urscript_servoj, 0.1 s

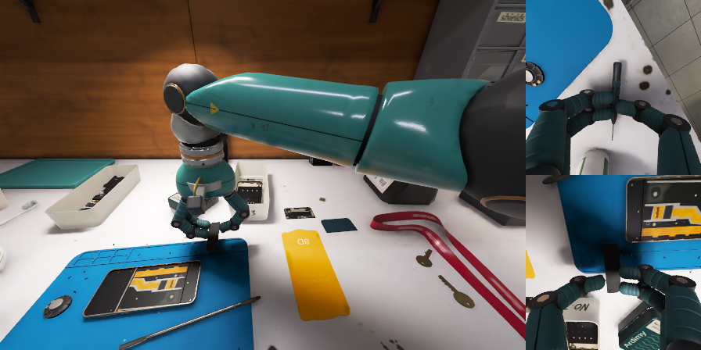R joints 71 4 -52 65 -131 94 146, 465 87 784, 1 2 -100, -12 99 2, 16, tips 0 -19 130, 12 14 131, -12 14 131. L joints 55 91 -83 124 -113 52 -166, 298 374 756, 2 -1 -100, -76 65 -2, 2, tips 0 11 130, 12 -8 131, -12 -8 131. Torso joints 470. Base. Head -1 29. Camera 199 -1 1048, 88 -1 -48, -1 -100 0
servoj([1.2370, 0.0761, -0.9156, 1.1303, -2.2804, 1.6430, 2.5508]) # right
rq_move(223) # right
set_thumb([0.000, -0.019, 0.130]) # right
set_index([0.012, 0.014, 0.131]) # right
set_middle([-0.012, 0.014, 0.131]) # right
servoj([0.9537, 1.5903, -1.4403, 2.1656, -1.9716, 0.9136, -2.8923]) # left
rq_move(251) # left
set_thumb([0.000, 0.011, 0.130]) # left
set_index([0.012, -0.008, 0.131]) # left
set_middle([-0.012, -0.008, 0.131]) # left
set_torso([0.470])
set_base([0.000, 0.000, 0.0000])
set_head([-0.0102, 0.4976])

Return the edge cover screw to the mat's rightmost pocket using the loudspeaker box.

servoj([1.2117, 0.0912, -0.9261, 1.1462, -2.2880, 1.6287, 2.5484]) # right
rq_move(253) # right
set_thumb([0.000, -0.016, 0.128]) # right
set_index([0.012, 0.012, 0.131]) # right
set_middle([-0.012, 0.011, 0.129]) # right
rq_move(255) # left
set_thumb([0.000, 0.007, 0.127]) # left
set_index([0.012, -0.003, 0.128]) # left
set_middle([-0.012, -0.004, 0.129]) # left
set_base([0.000, 0.000, -0.0001])
set_head([-0.0102, 0.4946])
